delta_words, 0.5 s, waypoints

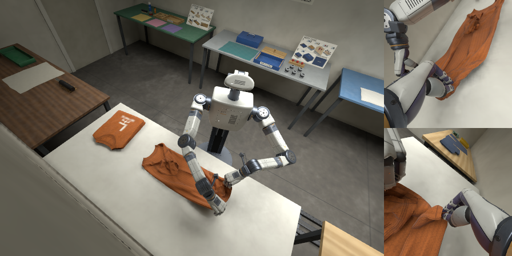R 230 1081 279, 7 100 -4, 79 -8 -60, 0, tips 15 38 124, 22 51 126, 2 48 125, -12 47 122, -28 49 109. L 303 1086 444, -11 99 -3, 95 11 29, 0, tips 16 -38 125, 21 -52 126, 4 -50 127, -13 -47 121, -28 -49 109. Base. Camera 1183, 5 77 63, 100 -7 0

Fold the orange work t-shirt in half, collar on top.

R right 18 up 70 near 12 tipnear 3 cw 1 tipright 2t505538479i496476488m503490494r500501500l500500500 L right 24 up 69 near 6 cw 12 tipleft 2t505458477i497525488m501514492r500500500l500500500 B500500500
